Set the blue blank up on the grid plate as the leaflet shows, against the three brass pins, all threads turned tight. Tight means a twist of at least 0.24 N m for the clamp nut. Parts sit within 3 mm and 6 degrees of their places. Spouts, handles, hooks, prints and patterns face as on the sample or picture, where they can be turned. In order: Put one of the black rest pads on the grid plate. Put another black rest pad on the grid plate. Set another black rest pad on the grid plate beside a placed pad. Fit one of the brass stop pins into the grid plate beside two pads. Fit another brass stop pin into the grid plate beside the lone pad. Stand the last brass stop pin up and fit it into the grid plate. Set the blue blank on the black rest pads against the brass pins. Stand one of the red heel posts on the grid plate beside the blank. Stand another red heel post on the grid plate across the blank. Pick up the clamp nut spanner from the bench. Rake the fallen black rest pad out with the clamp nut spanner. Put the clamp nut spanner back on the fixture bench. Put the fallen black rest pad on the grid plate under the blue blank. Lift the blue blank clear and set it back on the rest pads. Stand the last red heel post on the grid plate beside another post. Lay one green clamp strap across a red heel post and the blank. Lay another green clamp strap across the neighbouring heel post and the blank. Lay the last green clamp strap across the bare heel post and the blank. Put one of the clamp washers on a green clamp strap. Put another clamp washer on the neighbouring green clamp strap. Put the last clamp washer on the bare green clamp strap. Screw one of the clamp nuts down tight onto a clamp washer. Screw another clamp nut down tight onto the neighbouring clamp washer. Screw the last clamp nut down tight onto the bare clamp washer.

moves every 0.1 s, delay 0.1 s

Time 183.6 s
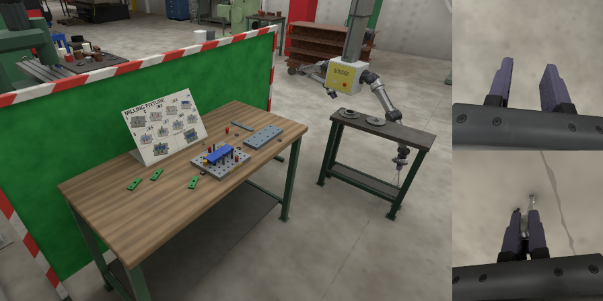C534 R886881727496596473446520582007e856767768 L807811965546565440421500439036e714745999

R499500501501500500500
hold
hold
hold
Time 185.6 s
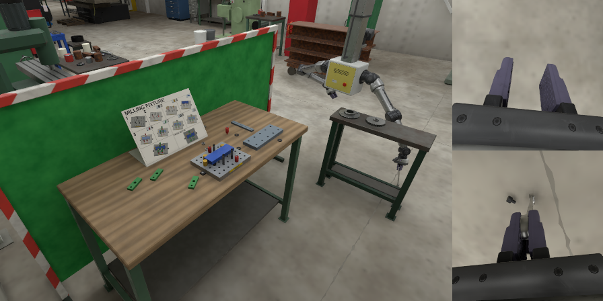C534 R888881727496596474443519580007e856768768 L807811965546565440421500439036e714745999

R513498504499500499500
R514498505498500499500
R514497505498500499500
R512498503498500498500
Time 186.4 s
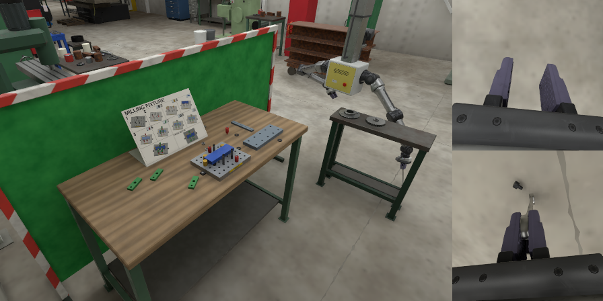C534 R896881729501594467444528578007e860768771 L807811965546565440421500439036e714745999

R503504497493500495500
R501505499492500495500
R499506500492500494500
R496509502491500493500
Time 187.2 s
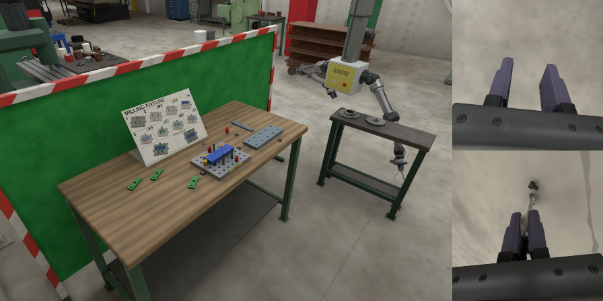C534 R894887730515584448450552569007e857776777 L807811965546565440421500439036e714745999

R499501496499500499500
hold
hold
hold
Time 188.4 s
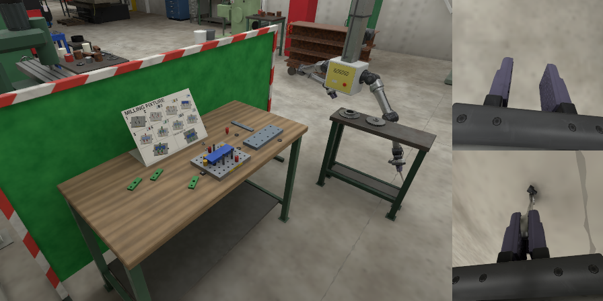C534 R891887729514585449450551570007e856775775 L807811965546565440421500439036e714745999

R501495494504500503500
R501495496504500503500e508493497
R501496497504500503500e508493497
R501496498504500503500
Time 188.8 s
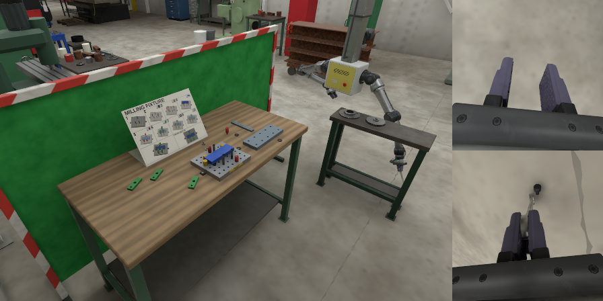C534 R891885727510588454448544573007e859771773 L807811964546565439421500439036e714745999

R501497499503500502500
R501497499503500502500
R500498499503500502500
R500497500503500502500
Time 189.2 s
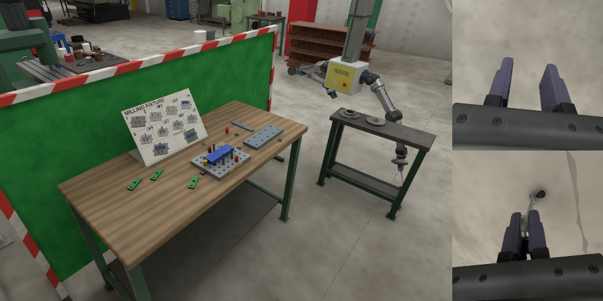C534 R891884727507591459446538575007e860770772 L807811965546565440421500439036e714745999

R500497500503500502500
R500498500503500501500
R500498499502500501500
R499498500502500502500
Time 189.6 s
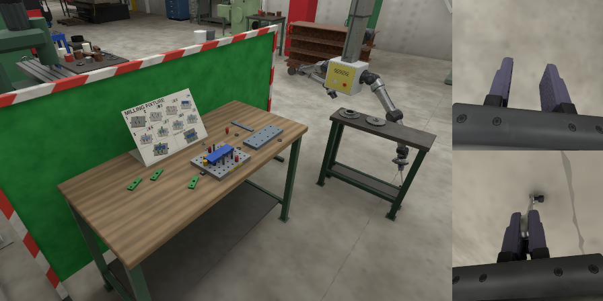C534 R891883727505593463445533577007e860769771 L807811965546565440421500439036e714745999

R499498500502500502500
R500499501502500501500
R500499501502500501500
R499498501503500502500
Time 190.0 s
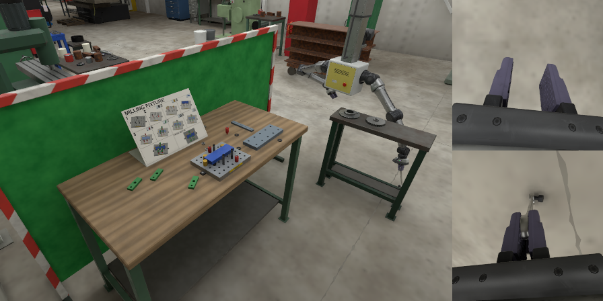C534 R891883728502594466444529578007e860768770 L807811965546565440421500439036e714745999

R499498501503500502500
R499498501503500502500
R499498501502500502500
R499499501502500502500
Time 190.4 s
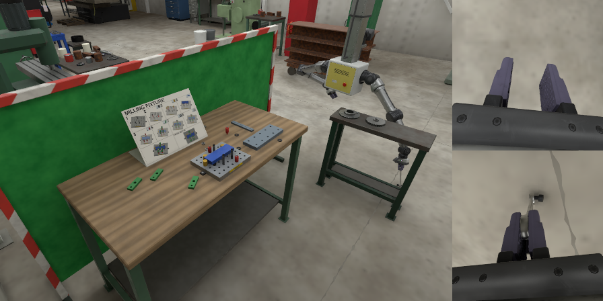C534 R890882728499595470443524579007e859767770 L807811964546565439421500439036e714745999

R499499502503500502500
R498499503503500502500
R498498502502500501500
R499498501502500501500
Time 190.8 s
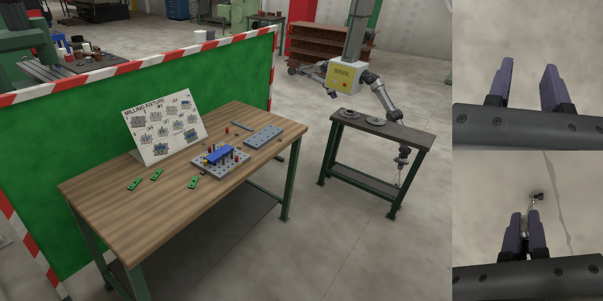C534 R889881729496596474443519580007e859767769 L807811965546565440421500439036e714745999

R499499502502500502500
R498499503503500502500
hold
R499499502502500501500
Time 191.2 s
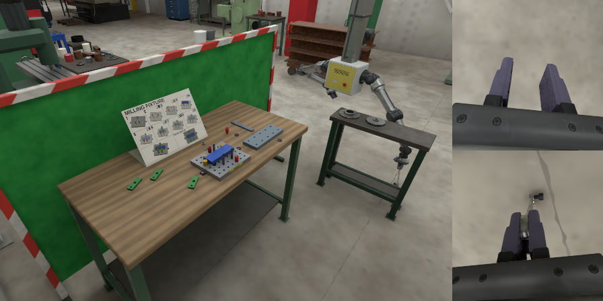C534 R889881730494597477442515580007e858767769 L808811965546565440421500439036e714745999

hold
R499500500501500501500
hold
hold
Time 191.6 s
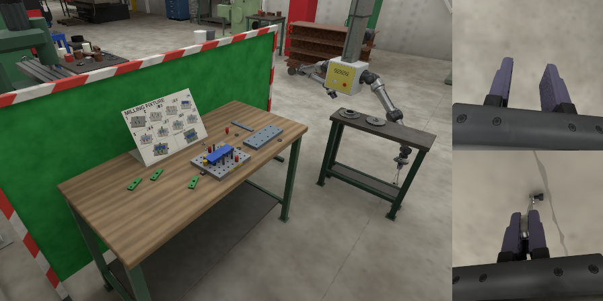C534 R888881730493597479442513581007e858767769 L808811965546565440421500439036e714745999

hold
R500499501
R499499502
R499499502
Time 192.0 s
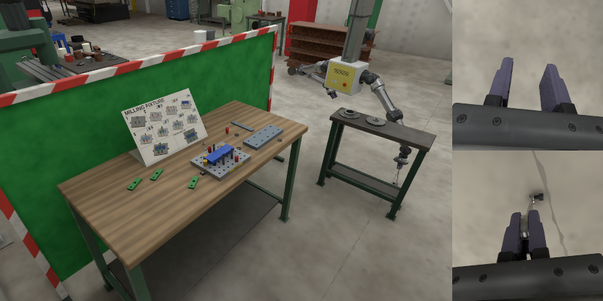C534 R888881731493597479442513581007e858767768 L807811965546565440421500439036e714745999

R498499502501500501500
R497499504502500501500
R496500506502500501500
R495500507
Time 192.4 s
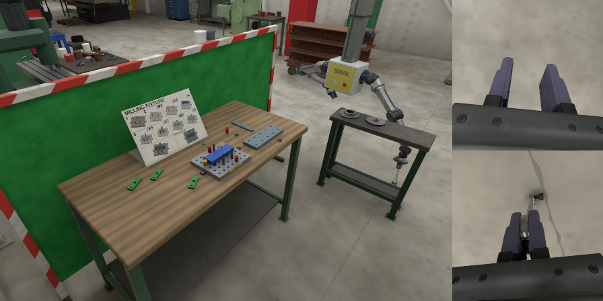C534 R887881733492598481442511581007e858765767 L807811965546565439421500439036e714745999

R494500508
R493499509
R493499509
R493499509
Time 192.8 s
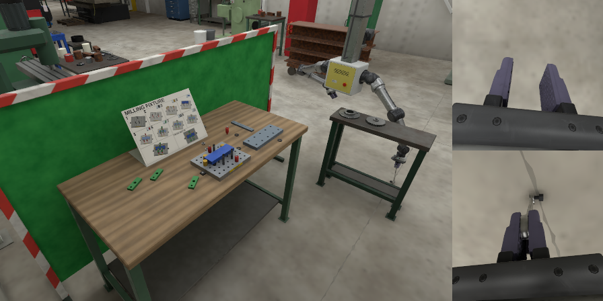C534 R884881736491598481442511581007e858762765 L807811965546565440421500439036e714745999

R494500509
R494500509
R493500509
R493499509
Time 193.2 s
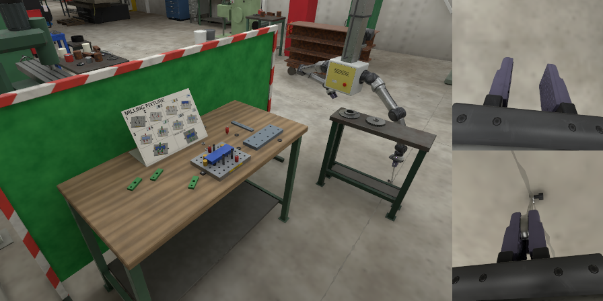C534 R881881740492598481442511581007e859760764 L807811965546565440421500439036e714745999

R493499509e506493499
R493499509
R494499510
R493500510
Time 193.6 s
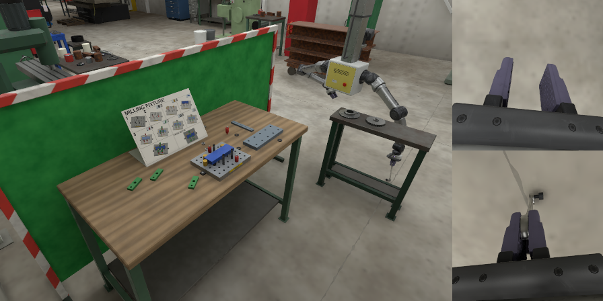C534 R878881744491598481442511581007e861757763 L808811965546565439421500439036e714745999

R494500509
R493499509
R493499509
R494500509
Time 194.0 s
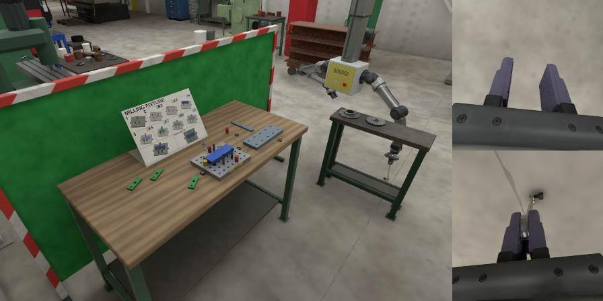C534 R875881748492598481442511581007e861756762 L807811965546565439421500439036e714745999

R494500509
R493499509
R493499508
R495500507
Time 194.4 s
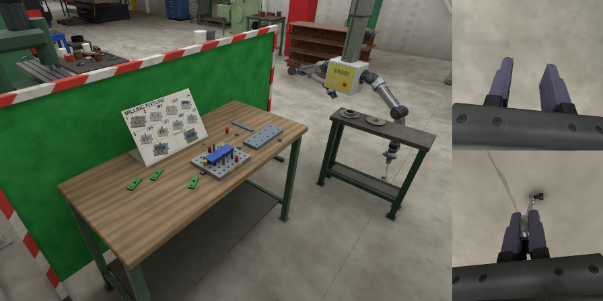C534 R873881752491598481442511581007e861755762 L807811965546565440421500439036e714745999

R497500505
R498499503
R498499502
hold
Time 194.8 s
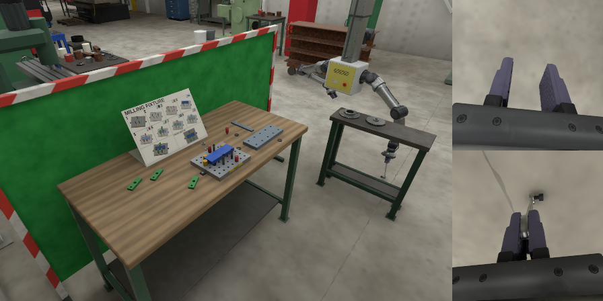C534 R871881754491598481442511581007e860755761 L807811965546565440421500439036e714745999

hold
hold
R500500501
R500500502
R498500503
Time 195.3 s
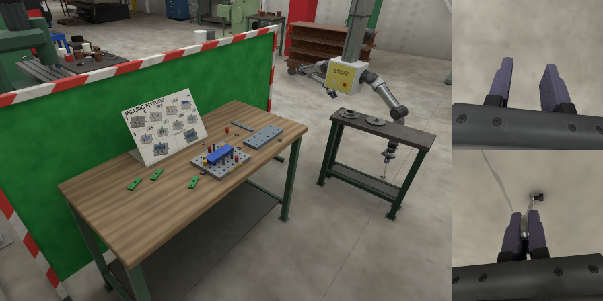C534 R871881754491598481442511581007e860755761 L807811965546565440421500439036e714745999

R497499504
R496499506
R495499508
R493500509
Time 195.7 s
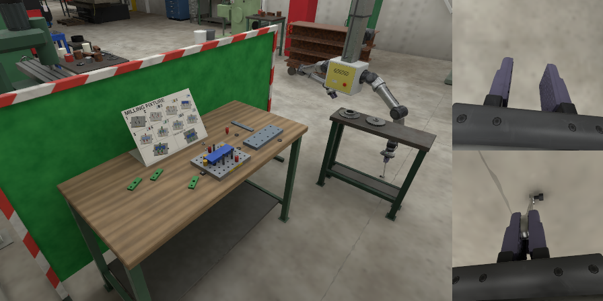C534 R870881757492598481442511581007e859755761 L807811964546565439421500439036e714745999

R491500510
R491500512
R491500513
R491499513
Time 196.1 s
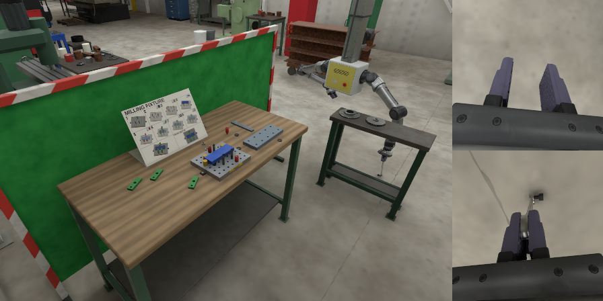C534 R866881762491598481442511581007e857756760 L807811965546565439421500439036e714745999

R492499512
R492500512
R491500512
R490500513
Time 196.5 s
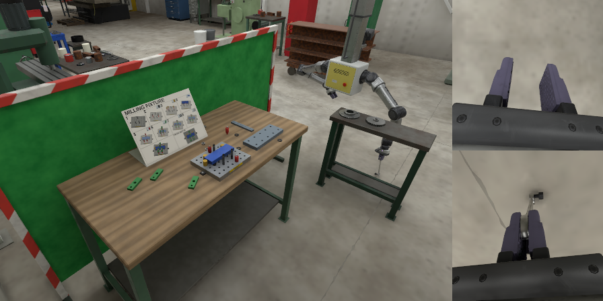C534 R862881767492598481442511581007e855756760 L808811964546565439421500439036e714745999

R490499513
R491499513
R491500513
R491500512
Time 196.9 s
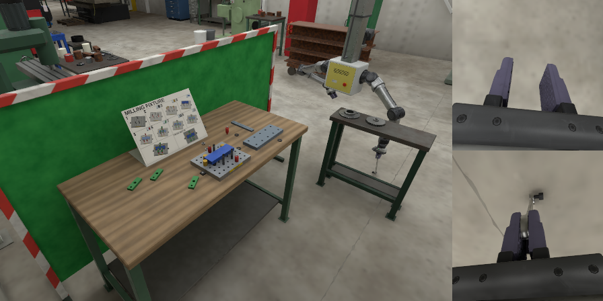C534 R858881773491598481442511581007e853757760 L807811965546565440421500439036e714745999

R491500513
R491499513
R491499513
R491500512
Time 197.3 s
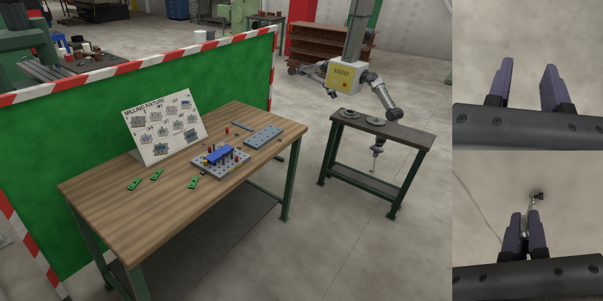C534 R854881778491598481442511581007e850759760 L807811965546565440421500439036e714745999

R491500513
R491500513
R491499512
R491499513
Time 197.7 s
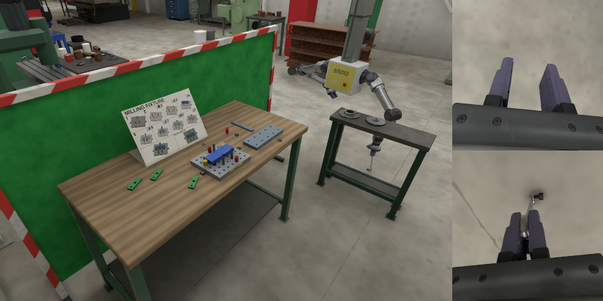C534 R850881784492598481442511581007e848761760 L807811965546565440421500439036e714745999

R491500512e498504502
R491500512
R492499512
R493499510
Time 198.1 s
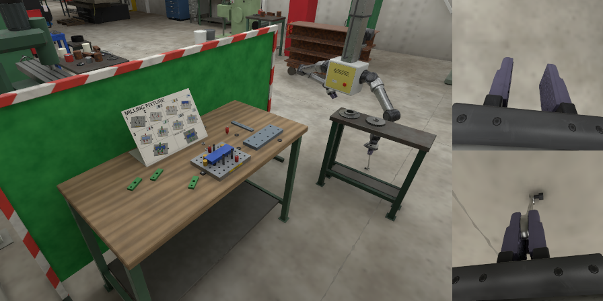C534 R846881789491598481442511581007e846763761 L808811965546565440421500439036e714745999

R494500508
R495500506
R497500505
R498500503
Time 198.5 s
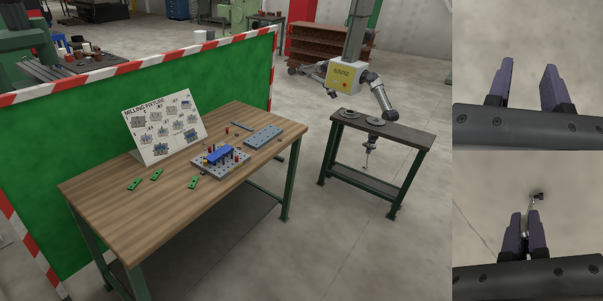C534 R844881792491598481442511581007e844764761 L807811965546565440421500439036e714745999

R499499502
R499499501
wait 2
R500500501
R499500502
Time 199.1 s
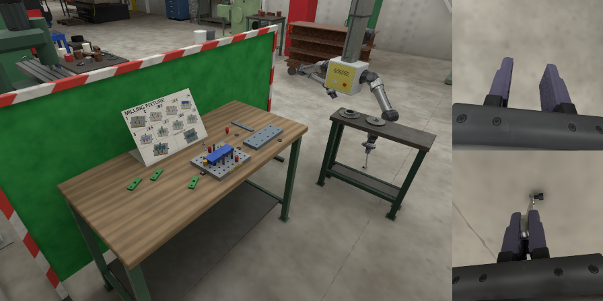C534 R843881792491598481442511581007e844764761 L807811965546565440421500439036e714745999

R498499503
R497499504
R496500506
R495500508
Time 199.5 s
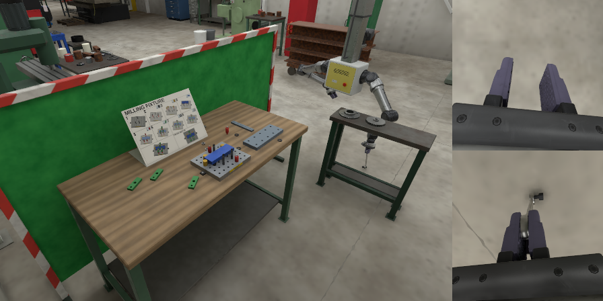C534 R843881794491598481442511581007e843765762 L808811965546565440421500439036e714745999

R493499510
R492499511
R491500511
R491500512
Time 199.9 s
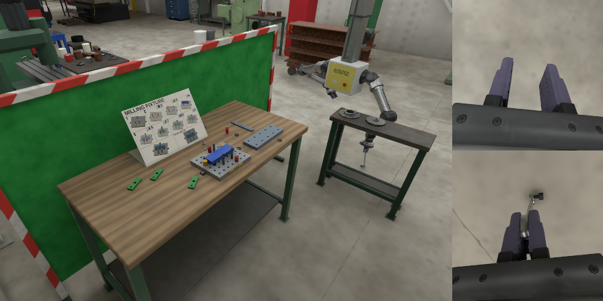C534 R839881798491598481442511581007e841767763 L808811965546565440421500439036e714745999

R491499512
R491499513
R491500512
R491500512
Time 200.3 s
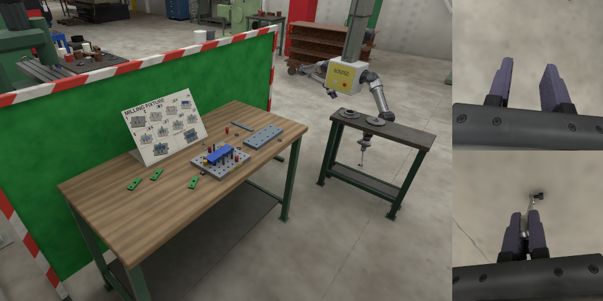C534 R836881803491598481442511581007e838770764 L807811964546565440421500439036e714745999

R490500513
R491500513
R491499512
R491499512
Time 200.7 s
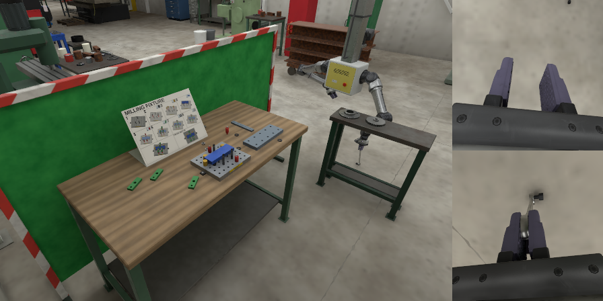C534 R832881809491598481442511581007e835773766 L807811965546565440421500439036e714745999

R491500512
R491500513
R490499513
R491499512
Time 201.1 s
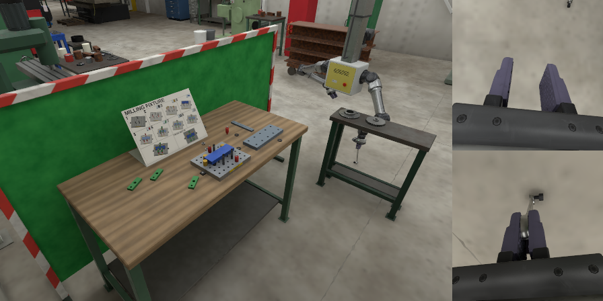C534 R828881814491598481442511581007e831776768 L808811964546565440421500439036e714745999

R491500512
R491500513
R491499513
R491499513
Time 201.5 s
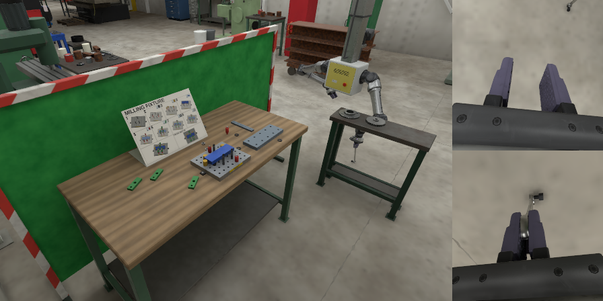C534 R823881819491598481442511581007e828778771 L808811964546565440421500439036e714745999

R491500513
R491500512
R492500511
R492499511
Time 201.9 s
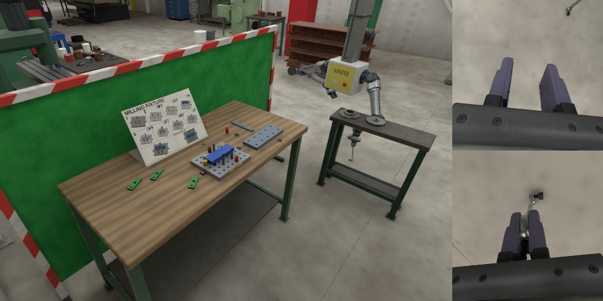C534 R820881825491598481442511581007e825781774 L807811965546565440421500439036e714745999

R493499510e498505505
R494499508
R495500506
R496500505
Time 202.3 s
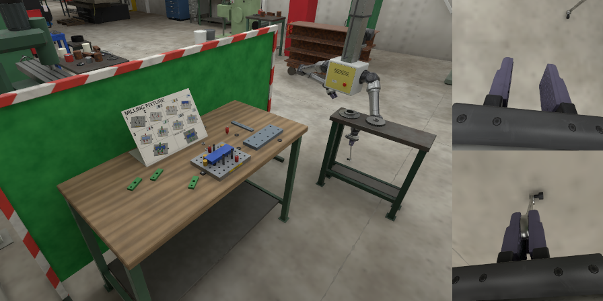C534 R817881829491598481442511581007e824783776 L807811965546565440421500439036e714745999

R498500503
R499499502
hold
hold
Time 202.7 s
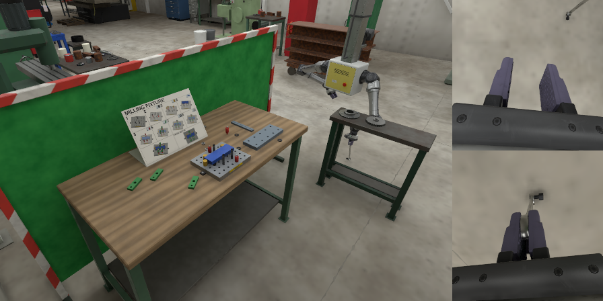C534 R816881830491598481442511581007e823783776 L807811965546565440421500439036e714745999

hold
R502499497
R504497494
R505492493
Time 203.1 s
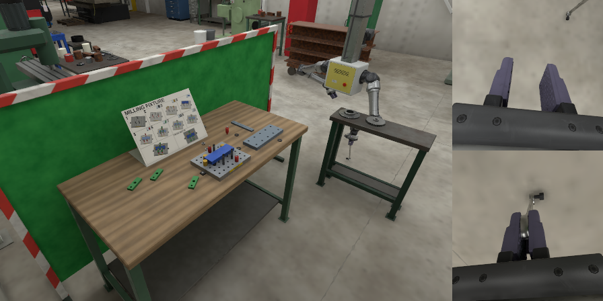C534 R816880829491598481442511581007e824782775 L807811965546565440421500439036e714745999

R505486493
R504477495
R503470499
R503468507501500501500
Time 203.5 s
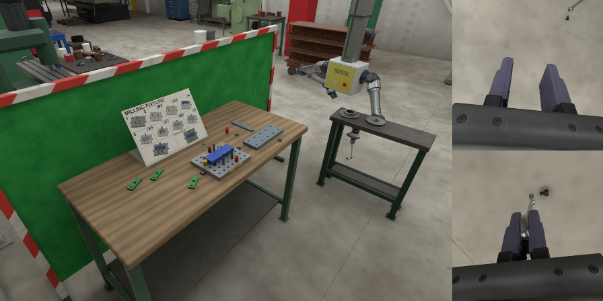C534 R818871827491598481442511581007e826778770 L808811964546565439421500439036e714745999

R503469516502500503500
R504470530504500505500
R505470542506499506500
R506470547507499507500
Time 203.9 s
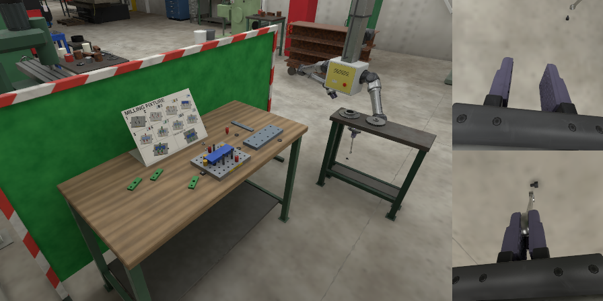C534 R820858839485598486441502581007e829778771 L807811964546565439421500439036e714745999

R505470548507499507500e511516519
R505470547507499507500
R505471546507499507500
R505471547507499507500
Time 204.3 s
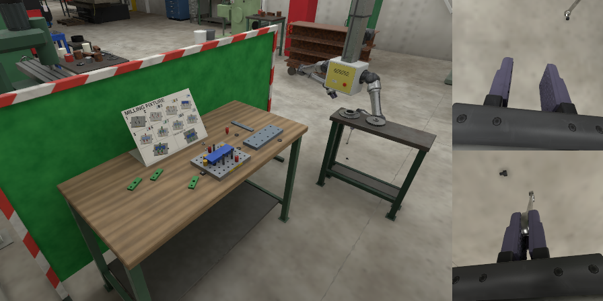C534 R822845859474597496441487579007e833786780 L808811964546565440421500439036e714745999

R505470547507499507500
R505470548507499507500
R505470548507499507500
R505470547506499507500
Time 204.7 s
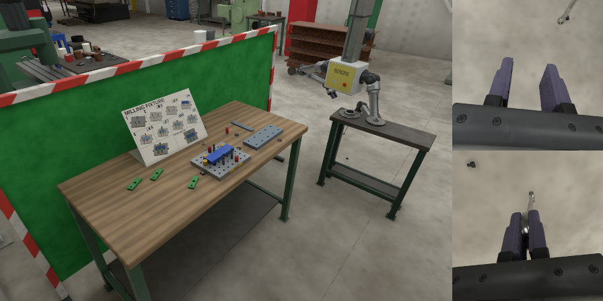C534 R824832880464593505441473576007e835795796 L807811965546565440421500439036e714745999

R505470546507499507500
R505470547507499507500e515513544
R505470547507499508500e532506544
R506469546507499508500e537502543
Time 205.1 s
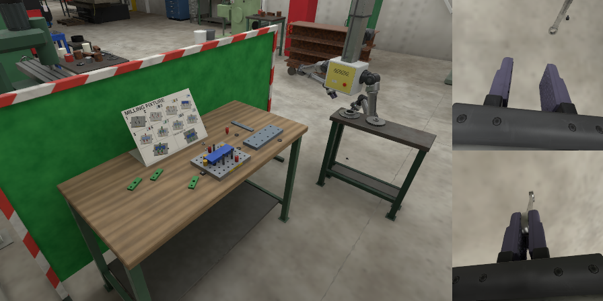C534 R826819900454588513444460572007e843801816 L807811964546565440421500439036e714745999

R507469546507500507500e535498543
R505469546507500507500e525498545
R504469547507499507500e522496545
R503470547507499507500e522493545
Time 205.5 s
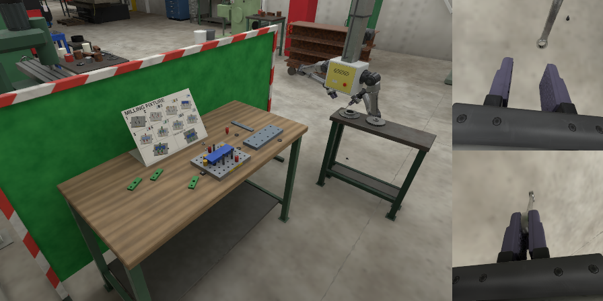C534 R828805920445581520448447567007e855800835 L808811964546565440421500439036e714745999

R504471545507499507500
R502478540506500507500
R496488534505500506500
R488502524
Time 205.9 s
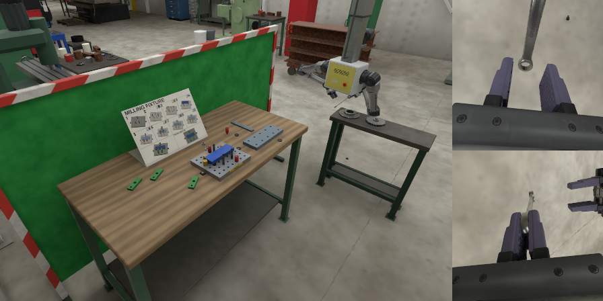C534 R829796938437573526453437562007e858797851 L808811965546565440421500439036e714745999

R484511516502500501500
R486513509
R490510504
R495506502
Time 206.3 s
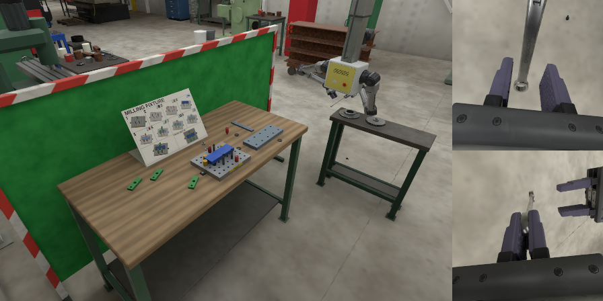C534 R823801943436572527453436561007e854798854 L807811964546565439421499439036e714745999

hold
hold
hold
L501502498
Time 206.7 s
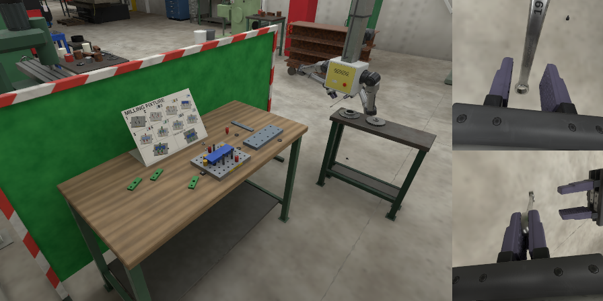C534 R822802943436572527453436561007e853798854 L808811965546565440421500439036e714745999

L502506495
L505510492
L506513489499499500500
L507515488
